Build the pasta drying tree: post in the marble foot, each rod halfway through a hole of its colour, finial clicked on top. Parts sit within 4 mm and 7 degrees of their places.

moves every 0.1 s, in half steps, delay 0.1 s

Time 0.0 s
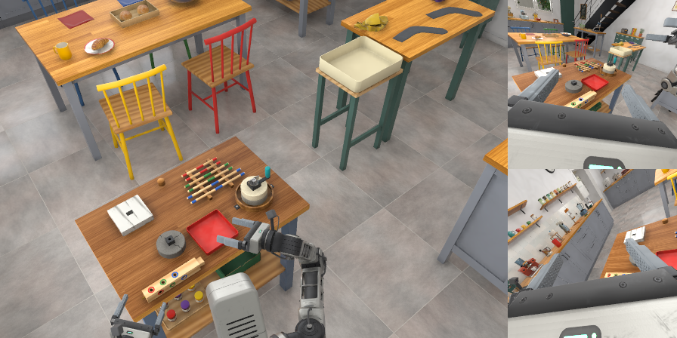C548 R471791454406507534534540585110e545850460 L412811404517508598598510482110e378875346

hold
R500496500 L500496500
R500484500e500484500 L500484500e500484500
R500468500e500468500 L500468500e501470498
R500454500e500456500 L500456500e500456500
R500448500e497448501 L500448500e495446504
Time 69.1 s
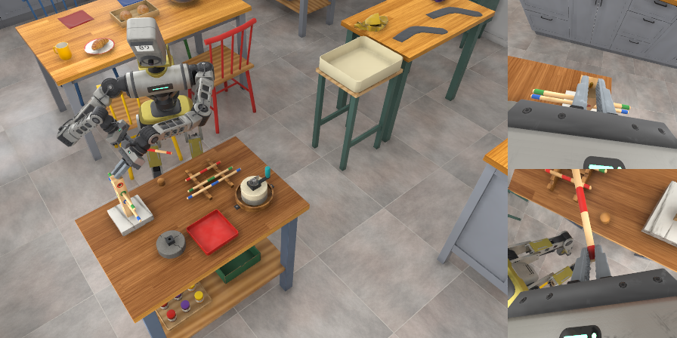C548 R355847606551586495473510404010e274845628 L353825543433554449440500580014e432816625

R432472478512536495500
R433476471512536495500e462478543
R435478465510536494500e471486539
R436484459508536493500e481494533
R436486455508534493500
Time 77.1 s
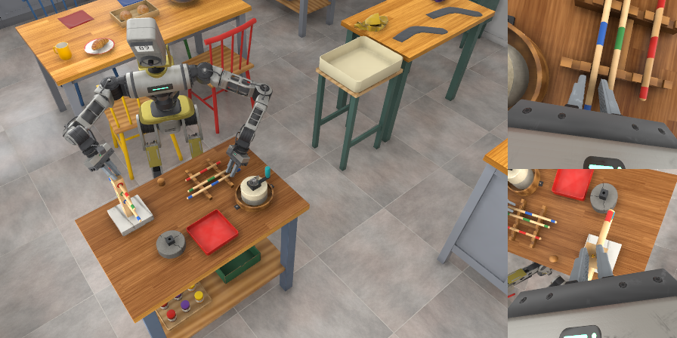C548 R356826543550584479462500408014e297821604 L462888599460586470440500580023e502836686

L499506497
hold
L499500497501500498477
L500502500
L500502500500500500500
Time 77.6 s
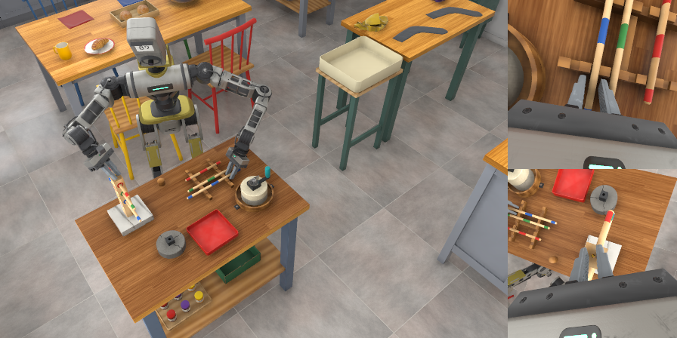C548 R356826543550584478462499408014e297822604 L461890599460586470440500580023e501837685

hold
hold
hold
hold
L500480500
L497458498
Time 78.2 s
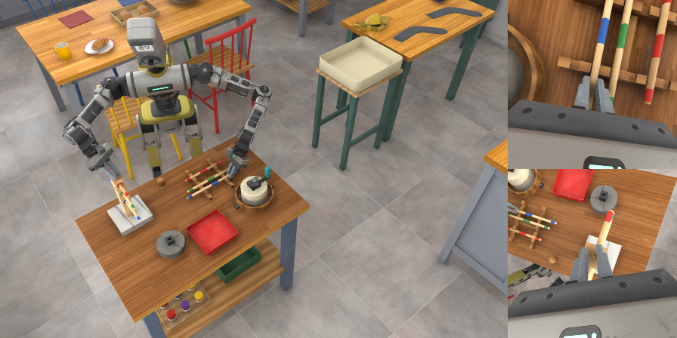C548 R356826543550584478462499408014e297822604 L461890599460587470440500580011e501837685

L475444491
L452446484
L424454475
L404466471e478506437
L392476468e472508429
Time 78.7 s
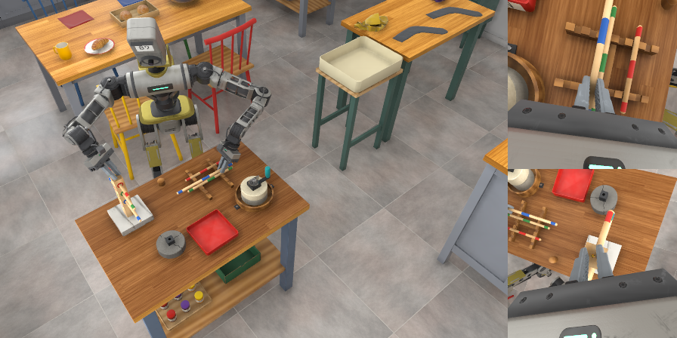C548 R356826543550584478462499408014e297822604 L449877596460587470440500580011e500836680

L390478467
L390480467
L392480468499500502500
L399482471
L412484473
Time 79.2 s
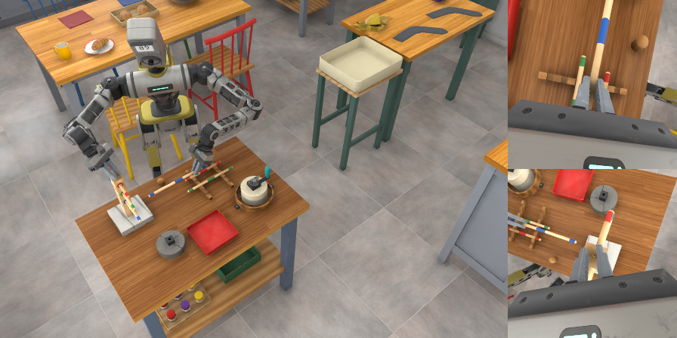C548 R356826543550584478462499408014e297822604 L420872588460587470440500580011e490838660

L433488480
L457494487
L479496493
hold
hold
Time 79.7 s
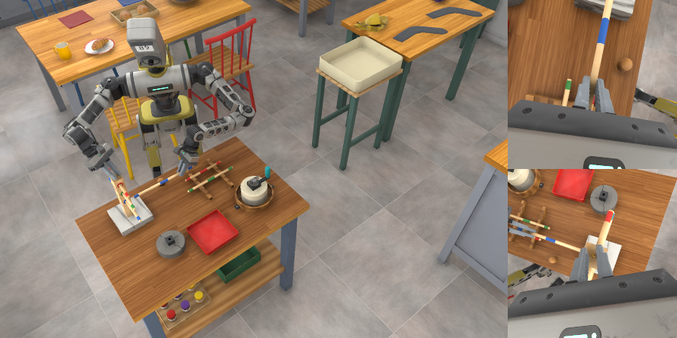C548 R356826543550584478462499408014e297822604 L407869584460586469440500580011e481838649

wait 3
L501502498
hold
L499502497
L499502497
hold
L498502496
L488502489500498500500
L478500483
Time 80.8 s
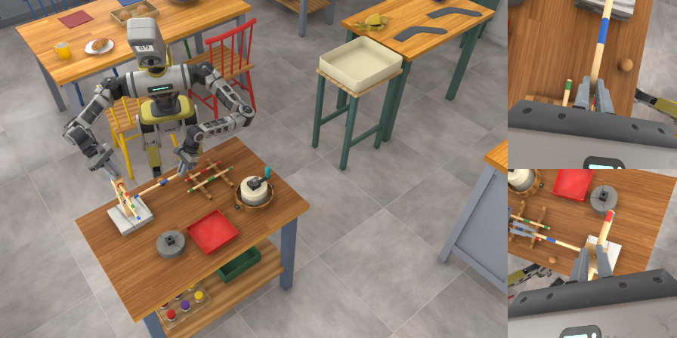C548 R356826543550584478462499408014e297822604 L407869584460586469439500580011e480838649

L472500480
L472502477
L462502469
L451500461
L438500451
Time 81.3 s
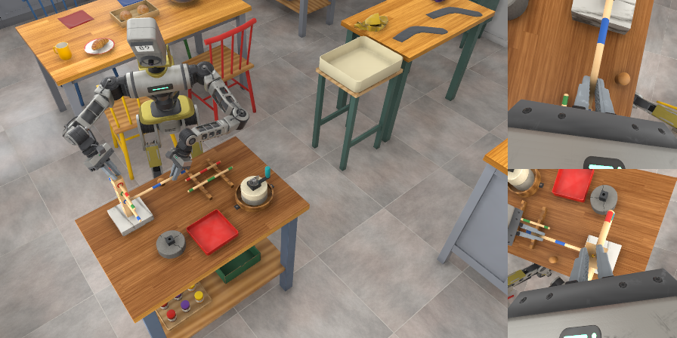C548 R356826543550584478462499408014e297822604 L398869577460586469439500579011e473838643

L431500447
L429500443
L429500443
L429502446
L435502449
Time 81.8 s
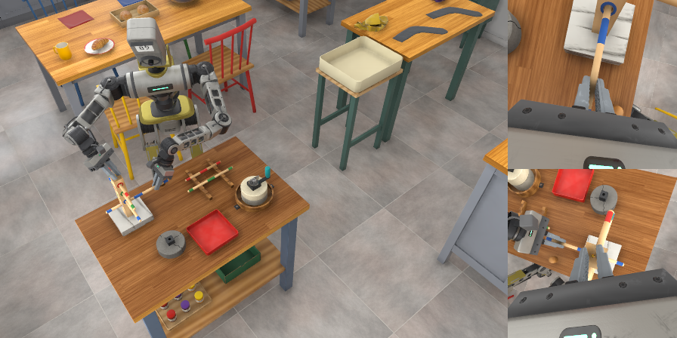C548 R356826543550584478461499408014e297822604 L380869563460587470439500579011e454835632

L449500460
L466500471
L484502484
L494502494500500500513
hold
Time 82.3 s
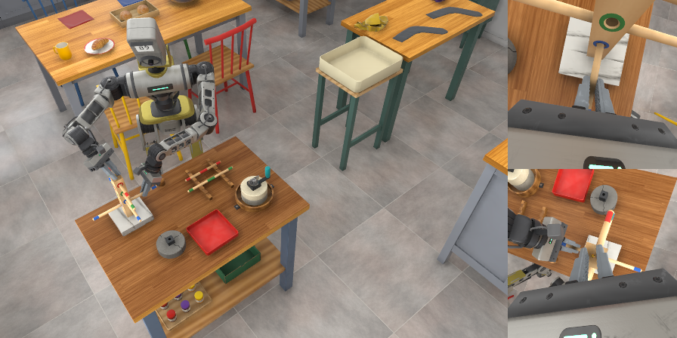C548 R356826543550584478462499408014e297822604 L370869556460586469439500579011e438831628

hold
hold
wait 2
L509482505
L521464512
L538452522
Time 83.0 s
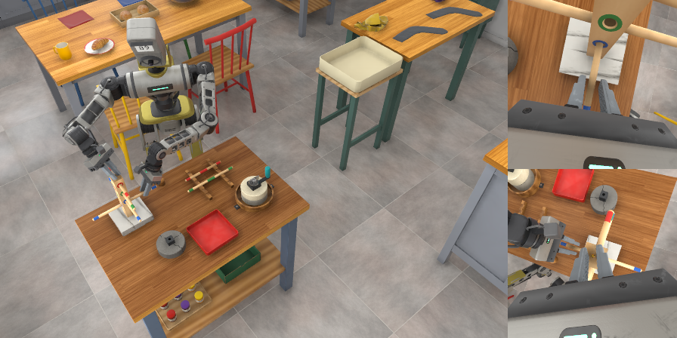C548 R356826543550584478462499408014e297822604 L372867557460586469439500579024e439831628

L556452534
L576456545
L589468550
L596480554
L597488555
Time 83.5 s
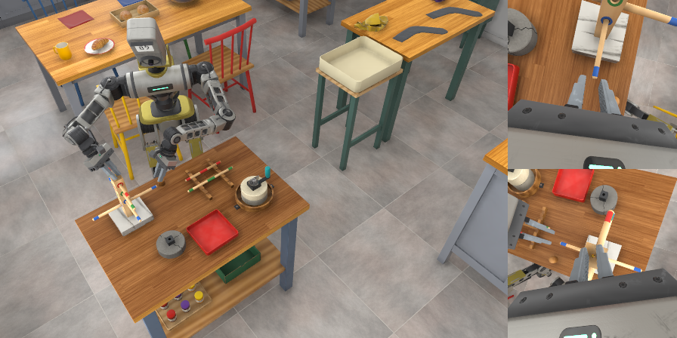C548 R356826543550584478462499408014e297822604 L390856568460586469439501579024e459829632

L599496556
L599504556
L599510556503502499500
L597518555
L597524553
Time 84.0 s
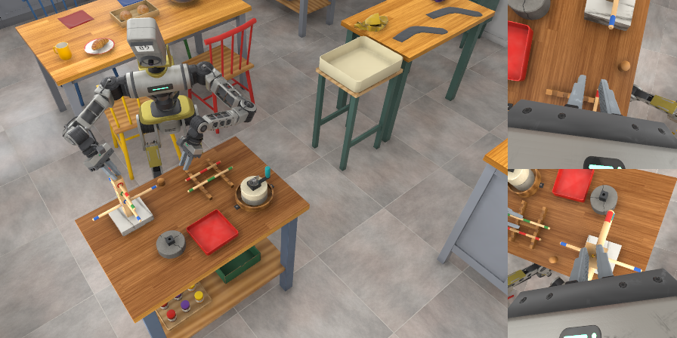C548 R356826543550584478462499408014e297822604 L416855583460586469439500579024e482831648

L597532553
L594538553
L590544551
L587550549
L585554548
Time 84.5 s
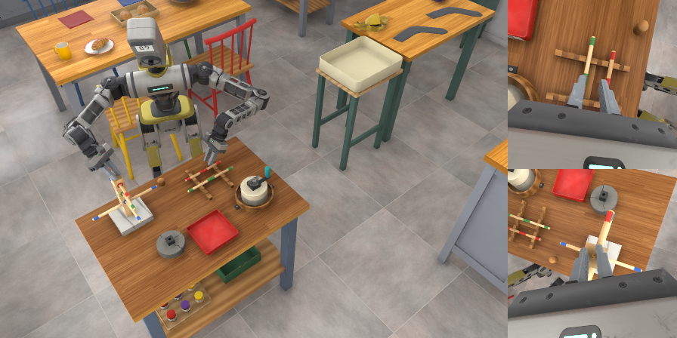C548 R356826543550584478462499408014e297822604 L441864597460586469439500580024e498833672

L579552543
L571546538
L552536530
L533524519
L517512507
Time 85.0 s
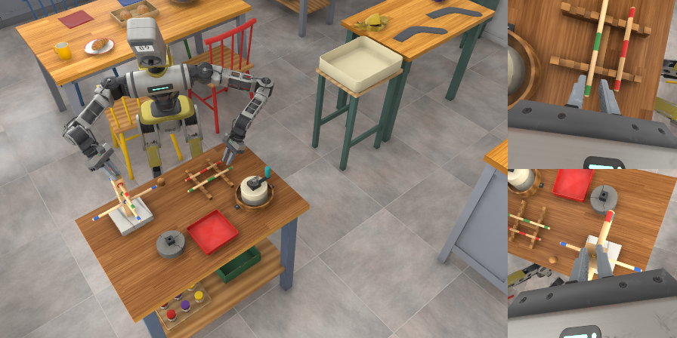C548 R356826543550584478462499408014e297822604 L458875608460587470440500580024e504831692

hold
hold
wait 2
L492522493
L485540489
L484550488
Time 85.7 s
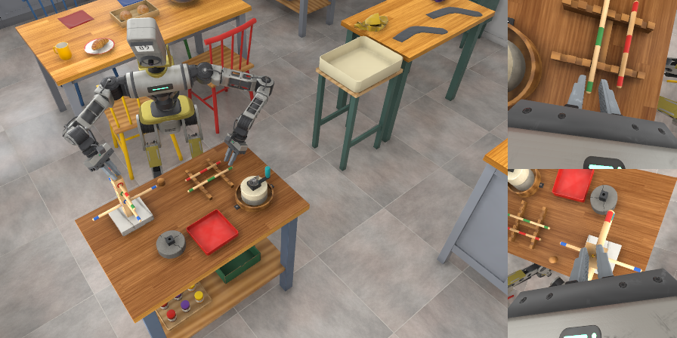C548 R356826543550584478462499408014e297822604 L460878608460587470439500580024e504831693

L485548489
L490544490
L493536492
L496520495
hold
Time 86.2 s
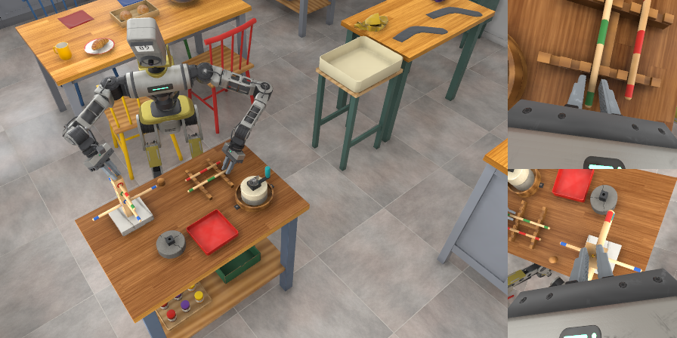C548 R356826543550584478462499408014e297822604 L456890606460587470440500580024e503836690

L498500499
L498500499500500500476
hold
L501502498
hold
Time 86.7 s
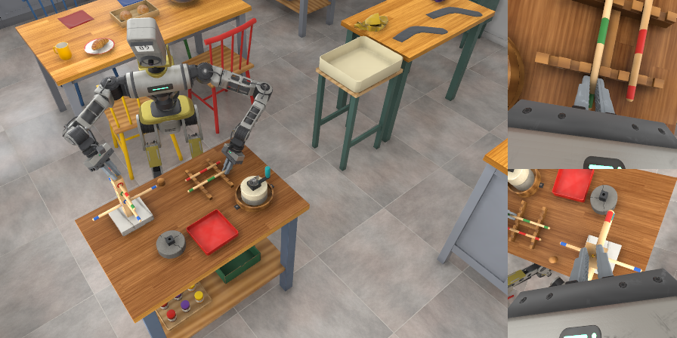C548 R356826543550584478462499408014e297822604 L456891606460587470440500580011e502837690

hold
hold
L501480498
L499458497
L488442489
L473442478
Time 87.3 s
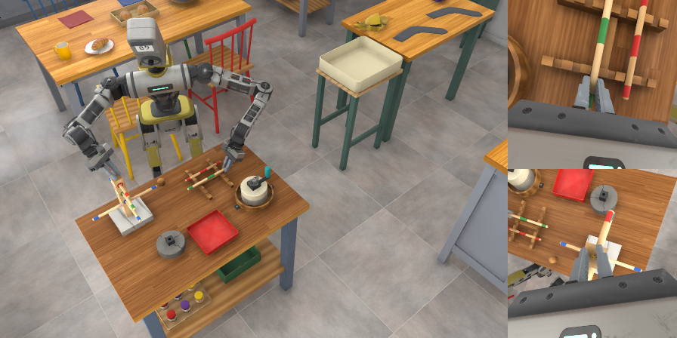C548 R356826543550584478462499408014e297822604 L456885605460587470439500580011e503835690

L453448462
L433460448
L419466440
L412464441
L409462446
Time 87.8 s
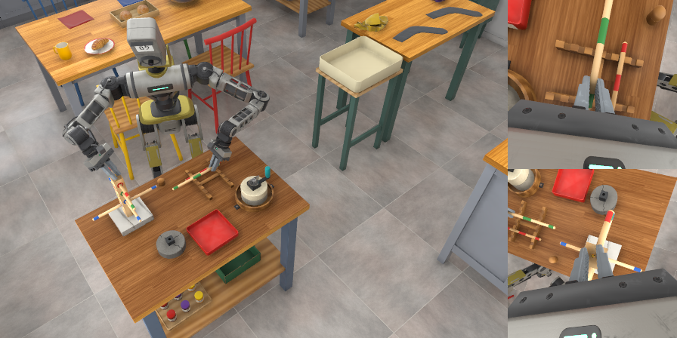C548 R356826543550584478462499408014e297822604 L442874595460587470440500580011e498837674

L405460453
L401458460
L401460464
L406462472
L418466479
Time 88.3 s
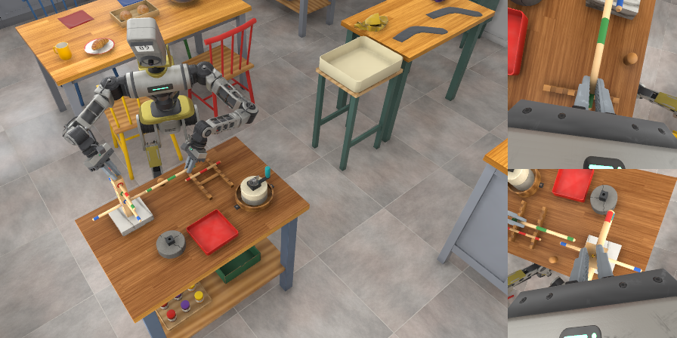C548 R356826543550584478462499408014e297822604 L414862583460587470439500580011e484836651

L437474485
L458484490
L480494495
L495498497
L501500498
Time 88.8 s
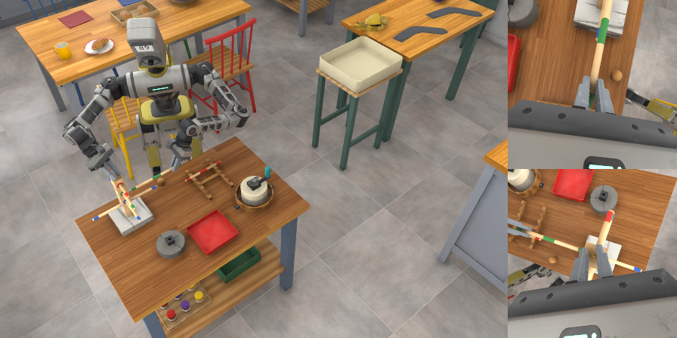C548 R356826543550584478462499408014e297822604 L402856580460587470439500580011e474833642

hold
L498502496
L488502489
L477502480
L472500477
L468502475
L457502466
